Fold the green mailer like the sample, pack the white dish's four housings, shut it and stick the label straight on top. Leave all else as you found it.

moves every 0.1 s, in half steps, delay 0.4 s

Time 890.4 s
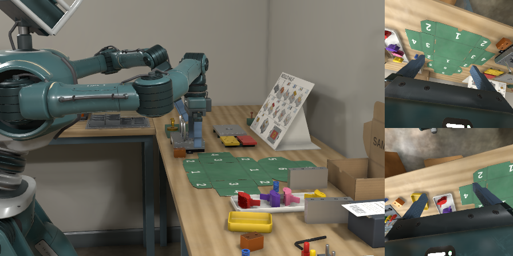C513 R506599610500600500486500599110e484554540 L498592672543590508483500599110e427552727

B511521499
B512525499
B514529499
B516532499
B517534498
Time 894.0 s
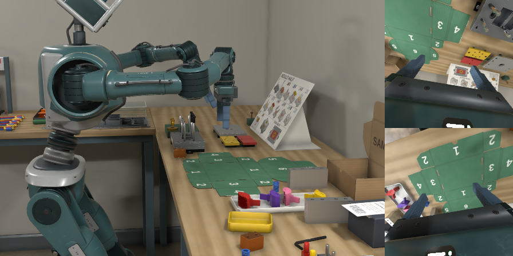C513 R528599672500600500488500599110e504554601 L521592734543590507485500599110e451552789

hold
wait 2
R500504496500500500460 L542544501500500500460
R502510490498502502460 L582588505500502500460
R504516484498504504460 L598610505500502500460
R503516482498504504460 L594610505500502498460
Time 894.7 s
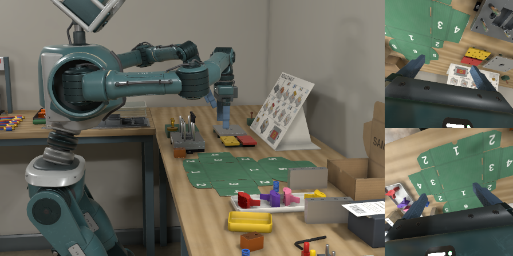C513 R528599672500600500488500599110e504554601 L521592734543590507485500599110e451552789

R501516480498504504460 L582616505500502498460e545542463
R498516486500506504460 L568616504500502498460
R485514518516518512460 L540574503500502498460
R470508553531534523460 L512526500500500498460
R460498573541548533460 L500500500500500498460
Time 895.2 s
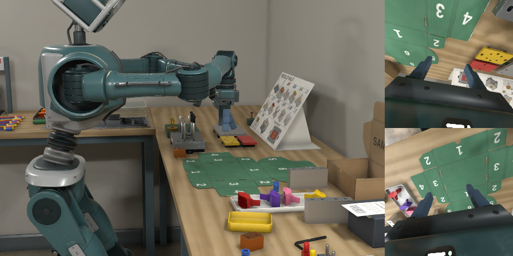C513 R528602668497600498491501600077e504555599 L542617735543590506486500599074e461560783

R459484583545556539460 L500500498500500500460
R465472585545562545464 L502500500500500500466
R471460583542564551500
R482450577540564557500
R494442570536562561500
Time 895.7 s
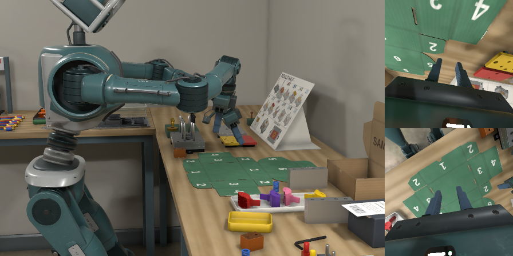C513 R522603679481595525521479596032e504562597 L548630735544590506487500599029e466567778

R508436562534562567500
R518434555532562571500
R533434543530562573500
R545434533528560577500
R559440522528558581500
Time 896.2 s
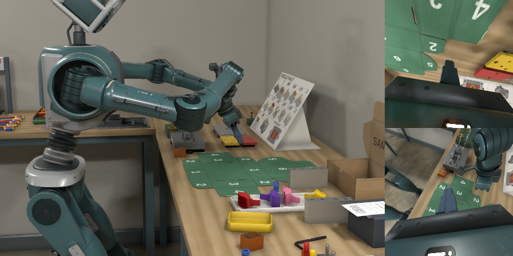C513 R517591700469563571581479555000e502574596 L549630735544590506487500599000e466567778

R570446512527558583500
R580456500527558585500
R586468491529556587500e497490476
R593482479529554589500
R595494469529554589500
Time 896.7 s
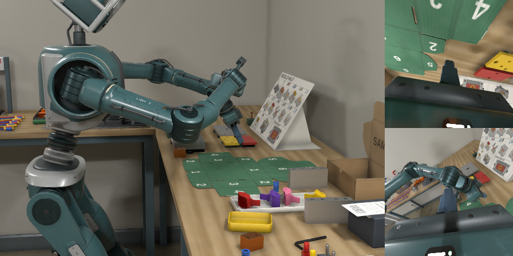C513 R529574709487523597592538503000e500582594 L549629735544590506487500599000e466567778

R589508463529550583500
R581516459528548577500
R580532448528548579500e508376486 Le500502500
R582546433531554583500e502396498 Le500504500
R576568422531558587500e498420506
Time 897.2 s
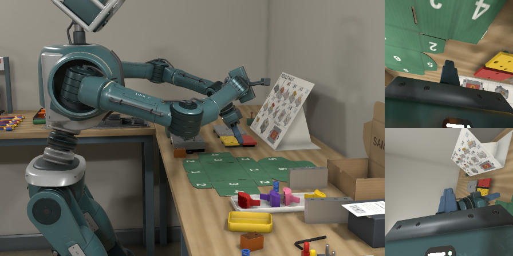C513 R553568704530503595531594487000e500577588 L549630735544590506487500599000e466566778

R565578418531560587500
R549590417529560583500
R533598415530562581500
R513604412528566581500
R495606410526568579500e497462520
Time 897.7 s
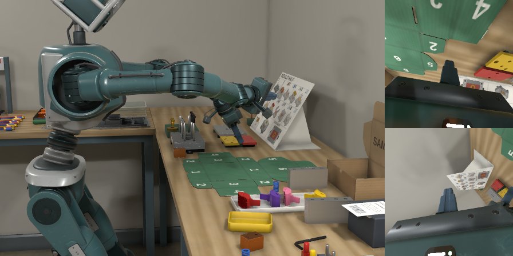C513 R572578690563512577464592515000e501551585 L549629735544590506487500599000e466567778

R477604409522568575500e498484506
R461604411520570573500e501532478
R445598418516568569500e499548466
R436586428510562562500
R440562444505550548500
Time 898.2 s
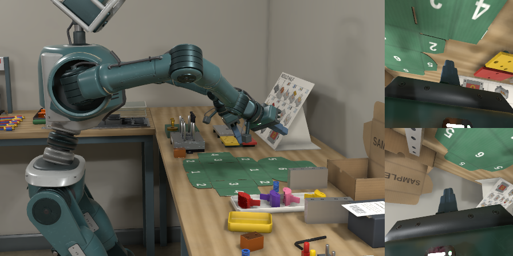C513 R578606664575555538439534572000e500541588 L549630735544590506487500599000e466567778

R451542458503538536500
R469526475501524522500
R486510490500510510500
hold
hold
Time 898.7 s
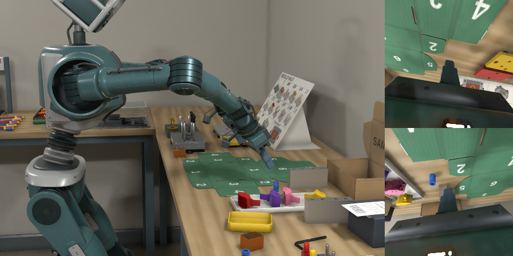C513 R564628645548587509479501598000e500548583 L549630735544590506487500599000e466567778

R502500500
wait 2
R500506500 L500508500
R502538500 L498540500
R506570502500498498500e509534518 L498572500
R504564506 L500566498
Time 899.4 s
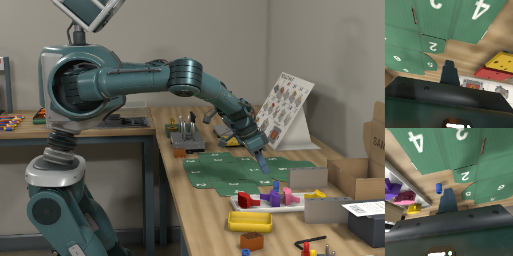C513 R561630642543590506486499599000e500549582 L549630735544590506487500599000e466567778

R500536510 L502538494e506512490
R498514512 L500514488e508502490
R496508516 L501504482e510498490
R495502518 L502498486e506500494
R498496514 L504492490e504500496
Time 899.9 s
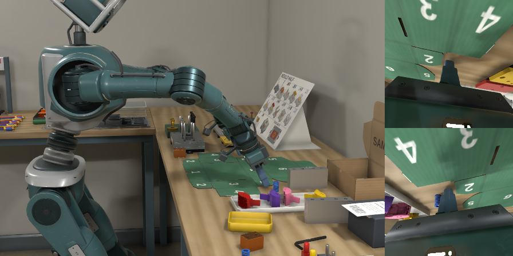C513 R562642643543590507485500599000e501554585 L549642735543590506487500599000e467572777

R504496510502502502500 L512492498500502500500e504496496
R508496510502504500500 L524494499498506500500
R512498510502506500500 L538496501498508500500
R514498510502508500500 L548496501498510500500
R516498510502510500500 L552498502498512500500
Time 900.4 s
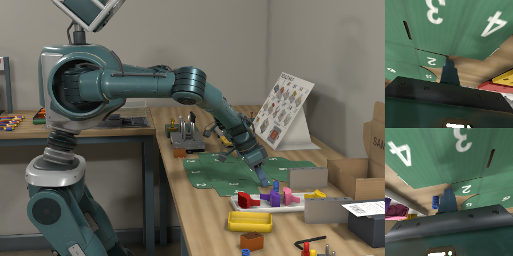C513 R562642645543590506486501599000e502555587 L549642733543590507486499599000e468572775

R516498510502510500500 L550498502498512498500
R514498510502508500500 L542498499498510498500
R510494510502506500500 L532494497498508500500
R504484510 L518484495
R502470514506500500500 L506472490494502498500
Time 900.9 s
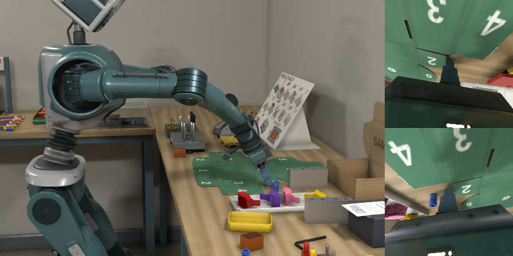C513 R565642646544590502494501600000e503556590 L560641735543590503494499600000e472572771

R499464518514500500500 L500464484486500498500
R499464522522500501500 L501464478480500499500
R499468526524498501500 L501468472476502499500
R499472524524498501500 L501474476474502499500
R498484494524500501500 L500488506478502499500e487498518
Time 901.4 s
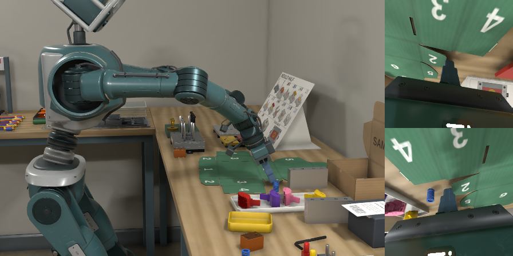C513 R567638647544590502498498600000e503555592 L565638735544590500498501600000e475572767

R499502462518500501500e482504445 L499504538482500499500
R501532462e491512472 L501530538492500500500
R500556486498500500500 L500558516502500500500
R500548500 L502548502
L500516500502500500500
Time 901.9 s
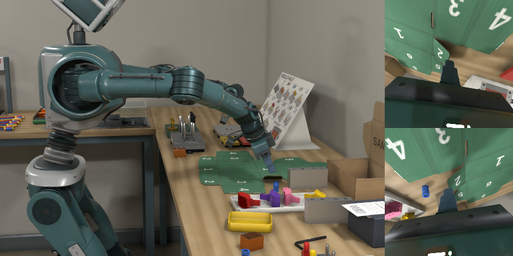C513 R567632648543588520498479598000e501555584 L565632734544588482499521598000e472571771

L498498500
hold
hold
hold
hold
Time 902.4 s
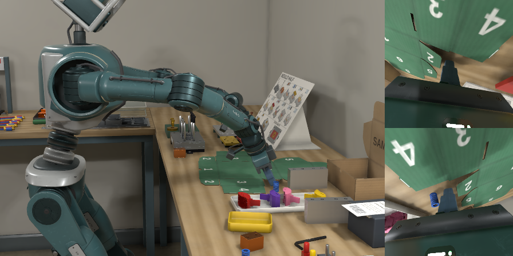C513 R567640645543588520498479598000e500558582 L565640737544588481499521598000e471575771

R500502502494500500500 L500502500496500500500
R502506506490500500500 L502506496492500500500
R500506514492500500500 L500506488
R499500522500500500500 L501500478496500500500
R499484524518500501500 L501482474486500500500
R499466528536500499500 L501466474476500499500
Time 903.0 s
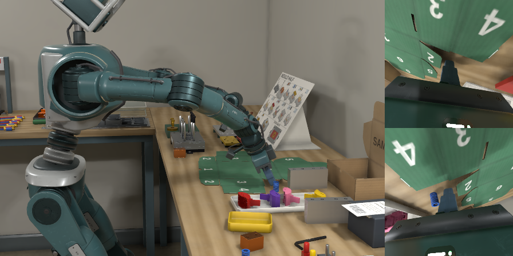C513 R567640645543588519498480598000e500558583 L565640737544588481499522598000e471575771

R499460542540500499500 L501462460472502499500
R498464552534498501500 L500468450478502499500
R498472554e508496516 L502476448
R498482556500500500500 L502484444502500500500
R498492560492500500500 L500494440508500500500
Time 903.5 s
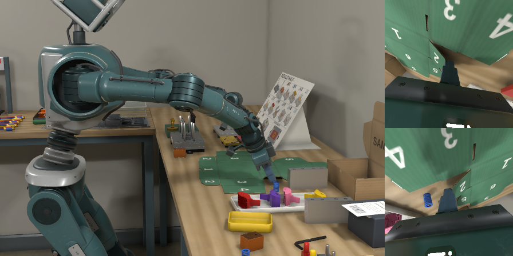C513 R567637649544586526499471596000e500559582 L565637733545585471498533594000e470576771

R500504560490500500500 L502504438510500500500e525488471
R500518556490500500500 L502518444510500500500e523494469
R498528550492500500500 L501528452508500500500e521502469
R499534538 L499534464
R499534524498500500500 L501532476502500500500
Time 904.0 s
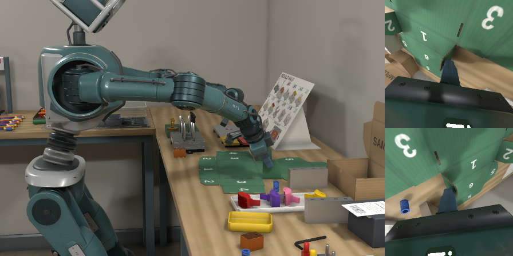C513 R567631663543582537498459591000e502558587 L566631720545582465499540592000e473576769

R500526512 L500526486
R500518506 L500518494
hold
R500502500500500500500 L500502500
R500480490492500500500 L500480510506500500500
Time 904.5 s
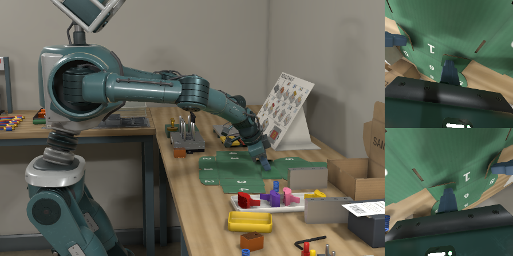C513 R567638676543585532498466594000e504562601 L566638707544585470499534594000e478577761

R501454474484500500500e500458490 L499454526516500500500
R502444446478500499500 L498442554522500501500
R496452422476500503500 L494452578524500503500
R477476405480498515500e490462446 L473478593522502515500
R455498401483498527500e486472440 L453498599517502529500
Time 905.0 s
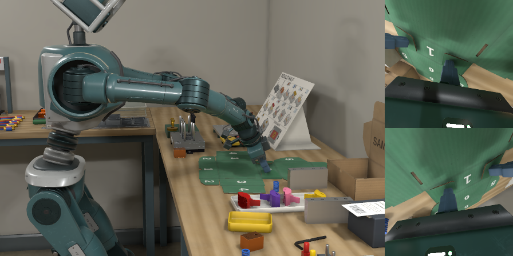C513 R566638676543585529498468595000e504562602 L566639706545585472499532595000e478577761

R443510398485498532500 L441508600513502532500
R441514400487496532500 L437514598511502532500e475484533
R439520402489496532500 L435518596509502530500
R439526404489498530500 L435524592511504530500
R449544416489498528500 L445544582511504530500
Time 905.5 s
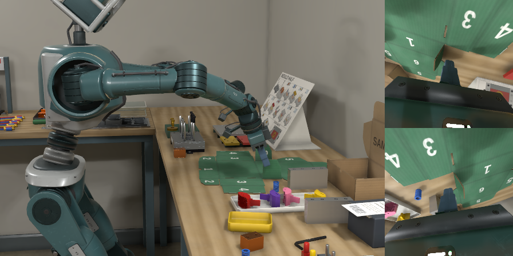C513 R562629655534593513499486599000e502551590 L560629727535593489498513599000e475568768

R462560433489498526500 L462558565509502526500
R481554463493500518500e502520502 L481554533506500516500
R494536494 L492536504
R500514514 L500514488
R497506518 L500504484
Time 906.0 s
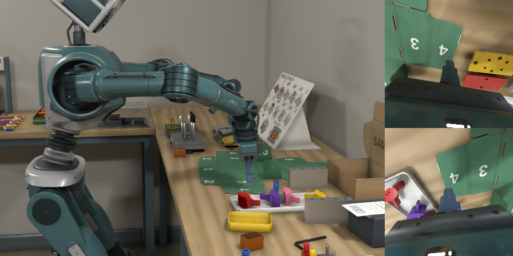C513 R546636630508600504498497600000e497553575 L544636752507600498499502600000e469567775

R500500516500498500500 L502498486
R500492512 L502490490
R500476512504500500500 L500474492496500500500
R500462516508500500500 L500462486492500500500
R499454524520500499500 L503456476482502499500
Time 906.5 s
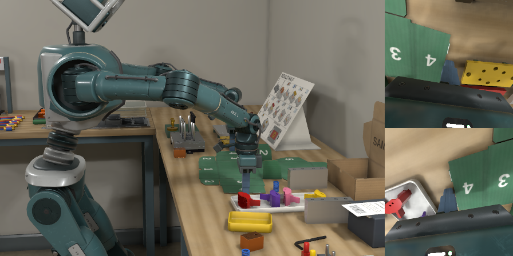C513 R544643626500600500499500600000e498556576 L541643755500600501499499600000e470570773

R501454532530500499500 L503456466472502499500
R501460542534500501500 L503460456466500499500e490490510
R501470540532500501500 L501470460468500499500
R500488494520500501500 L502490506480500499500
R494504450506500500500e473502457 L494506552494500500500
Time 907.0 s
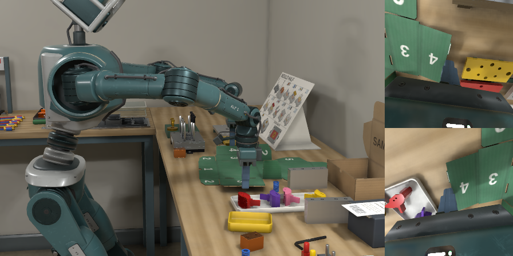C513 R544637628500600505498495600000e497554574 L541637754499600496499504600000e469568775

R459502461492500500500e475482465 L457502539506500500500
R422494496484500500500 L420494502516500500500
R434494510488500500500 L434494486512500498500
R474496505 L472496493
hold
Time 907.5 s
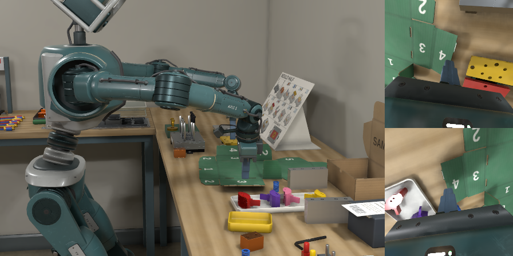C513 R543631628499597524498476597000e492555565 L541631753500597476499524597000e467567778

L502500498500500502500
hold
R498500502498500500500 L498500498502500500500
R471510525490500500500 L475508475510500500500
R440520554482500499500 L444520446518500501500e492494506
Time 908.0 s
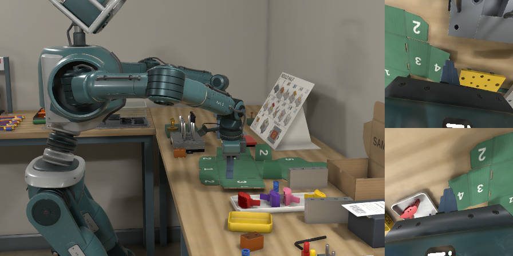C513 R532630628500599517498483599000e489551562 L529630753501599484499516599000e457566786

R440540570478500499500 L442542430522500501500e504502496
R458560569480500499500 L460562431520500501500e527516479
R479560547488500500500 L480560449512500500500
R493540524496500500500 L493540474
R498520516 L498518484
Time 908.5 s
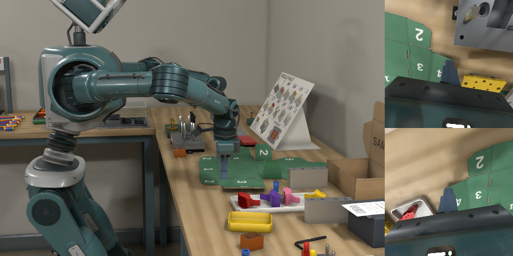C513 R525632634500599510498490599000e492550567 L524632747500600491499509600000e456565786

R499506518 L500506484
R499502520 L500500486
R500496512 L500494490
R500482508504500500500 L500482492
R500470510506500500500 L500468490496500500500
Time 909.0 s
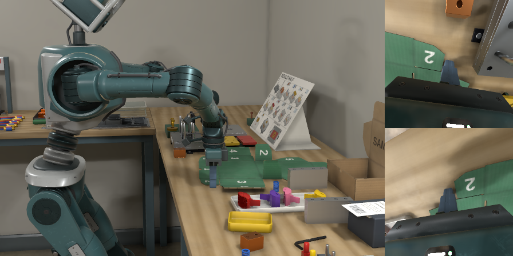C513 R520643644500600499498501600000e500554581 L518643736501600501499499600000e461569782

R500464516512500500500 L500464484486502500500
R501464520520500501500 L501466480478502499500
R501466526526500501500 L501468474474500499500
R499472528528500501500 L501472470474500499500
R500486502524500501500 L500488498476502501500
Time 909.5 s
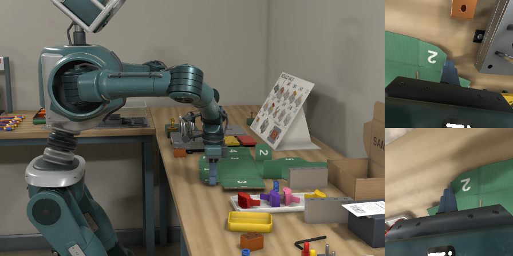C513 R519640646500600500498500600000e500553582 L518640735500600501498499600000e461568782

R501504466520498501500e470506443 L501506532480502501500
R501530462e477514457 L501530538
R501550482500500500500 L499550520500500500500
R500546496 L500546506504500500500
hold
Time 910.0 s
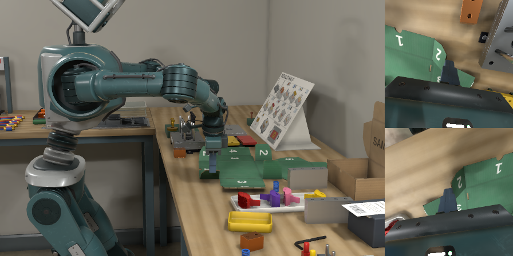C513 R519633650499598519498481598000e496553573 L518633731500598481499519598000e457567785

hold
hold
R502500500 L502500500
hold
hold
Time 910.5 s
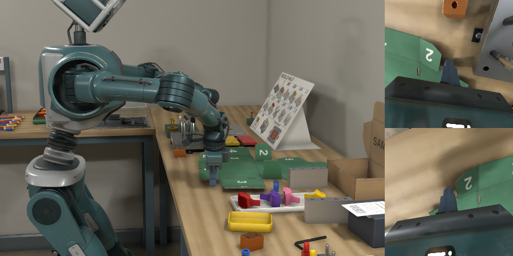C513 R520641645499598522498478598000e494557569 L518641737500598479499521598000e454571787

hold
R502504502490500500500 L500502498490500500500
R502506504482500499500 L500502494482500499500
R502504514486500500500 L500502488486500500500
R499500522498500500500 L501498478492500500500
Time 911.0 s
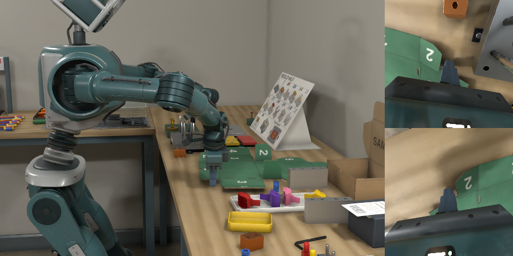C513 R520641645499598522498478598000e494557569 L518641736500598479499521598000e455571786

R499484524520500501500 L501482474490500500500
R499466528540500499500 L501466472482500499500e498488504
R499458542546500499500 L501462460480500499500e500492502
R498460552538500501500 L500468450482500499500e506500496
R498468554 L502472448492500500500
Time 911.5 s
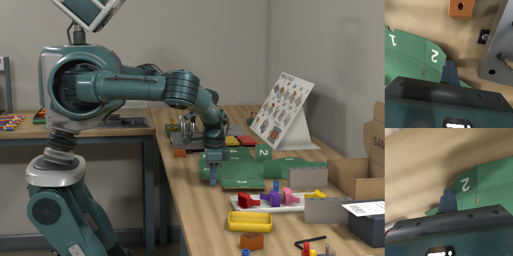C513 R520642647499599515498485599000e497556575 L518641734501595469499531595000e453572787

R498476558502500500500 L502478446504500500500
R498492562492500500500e532486561 L502490440510500500500
R500506562490500500500e534488573 L500506438510500500500
R500522556490500500500 L500522442508500500500
R499534548492500500500 L501532452508500500500
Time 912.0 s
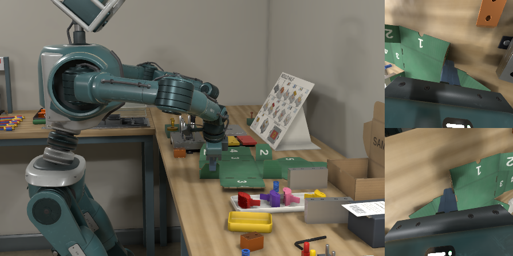C513 R519632659499591542498458591000e494558568 L518632722501591458499542591000e454571787

R499538534 L501536466
R499534520 L501536480
R500526510 L500528490
R500516504 L500518496
R500508502 L500508498
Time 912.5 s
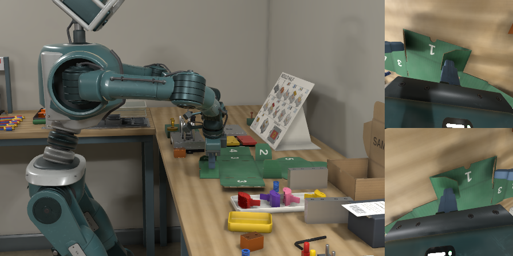C513 R519636674499594535498465594000e502558586 L519636707501594466499534594000e464571779

R500502500498500500500 L500504500502500500500
R500478492492500500500 L500480508508500500500
R501452476484500500500e500454500 L499452524514500500500e502488504
R502440448478500499500e494442486 L498438552522500501500e498454514
R504444428476500499500e489446472 L502444574526500499500e491442520
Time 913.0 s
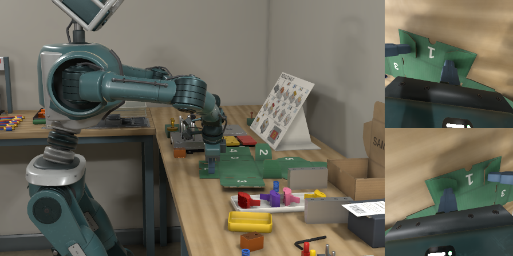C513 R519641676499594535498465594000e502561590 L519640705501594466499534594000e466574777

R526452431478502491500 L528448575522498491500
R550458450481502481500 L552454562519498483500
R567464474483502473500 L579458532521498471500
R576470492483502467532 L596466503525498461532
R584478507485502464500e507474546 L607480483519498461500
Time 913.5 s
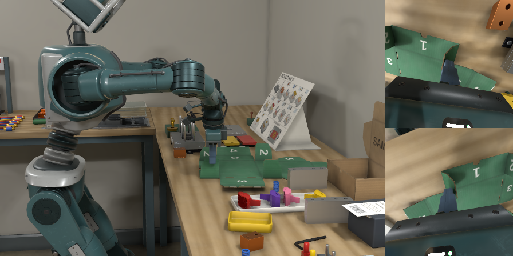C513 R520628664501598519498481598000e501550587 L519628717502598483499517598000e465566779

R590484517487502462500e508480552 L611494479509498464500e541498459
R591490525493502462500e508494550 L611502479503498466500e537506457
R583496525499502466500e509506542 L603504481501500470500e531512459
R552500516501500480500 L564504486501502482500
R518500507
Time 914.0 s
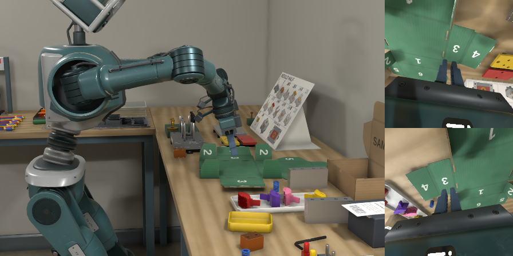C513 R540620661529596503497497600013e501542591 L543620722531595500499500600015e470561775

R502500500500500498500 L502502498498500498500
R498500500
hold
hold
R500500500
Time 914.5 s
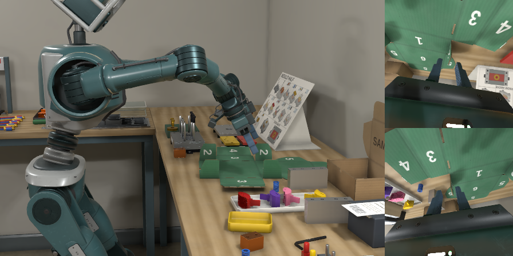C513 R554619665547589501498500600032e503542599 L560620718546589501499499600032e477562766

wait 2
R516526504 L514526504
R530550509 L528550509
R532558509 L532558507
R524546505500500500490 L526546503500500498490
R514526502 L514526498
R508512502 L506510496500500500471
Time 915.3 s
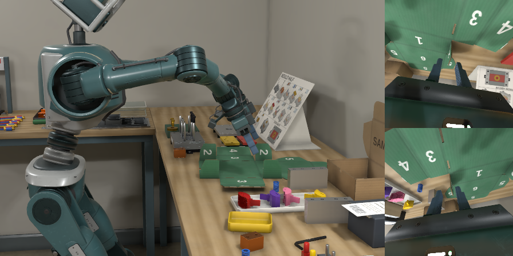C513 R555621665547588501498500600032e503543600 L561622719547588501499500600032e477563766

R502504502 L502502496500500500500
hold
hold
hold
hold
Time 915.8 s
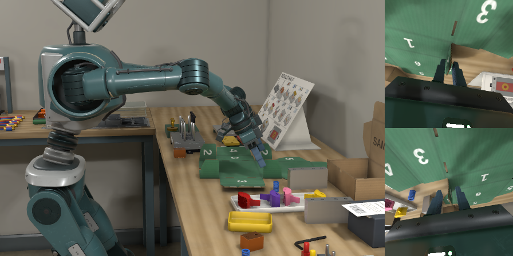C513 R561631666547588501498500600032e504551605 L567632719547588501499500600013e479569761

hold
L498500498506500494500
L494498496512500488500
L490496494519498475500e496496508
L486494492521498461500e492502514
L482496493517498455500e487512518
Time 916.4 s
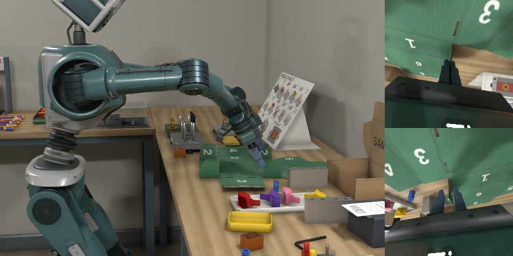C513 R561631666547588501498500600022e504551605 L567632719547588501499499600002e479569761

L480496495511498454500
L484498498505498462500
R500500500500500500478 L488500498501500472500
L494500500500500484500
hold
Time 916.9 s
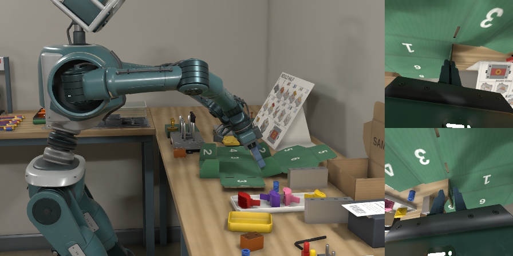C513 R561631666547588501498500600022e504551605 L563631717571568515494484599002e478569764

hold
hold
hold
L502502502500500498522
R498500502494502494500
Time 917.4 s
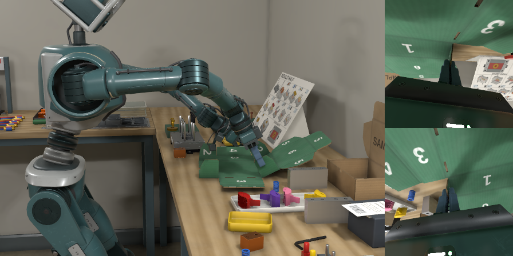C513 R561631667547588501498500600003e504551605 L561630717582555516491484598002e475574766

R496502504488506486500e499486530 L500502502500500502518
R490504508483510471500 L498502504493500524500
R484504508481512459500 L496504506487500548500
R482506507487510452500e501526542 L494508506482502559500
R482508505493506452500e501546518 L494512504480504563500
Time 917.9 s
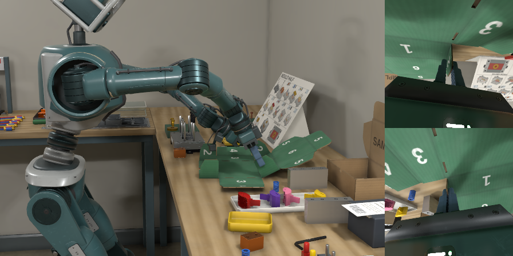C513 R560631667549587498499502600002e504551605 L561630717582555516491484598017e475574767

R486508504499502460500e502552506 L494512504482504555500
R490506502501500470500e502536506 L494510500487502546478
R496504502e500516506 L496506500491502526500
R498504502500500496500e500506504 L498502498
Re500504502 L498502502500500502500
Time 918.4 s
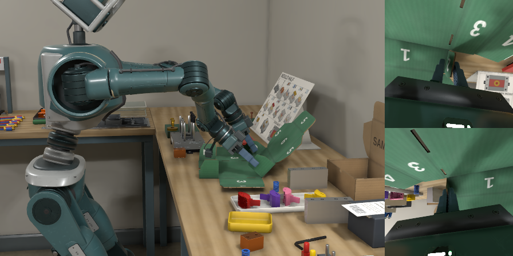C513 R556632668577562484511511599002e504554616 L560633719549587506498495600022e477567765

R500502500500500498522
hold
hold
hold
hold
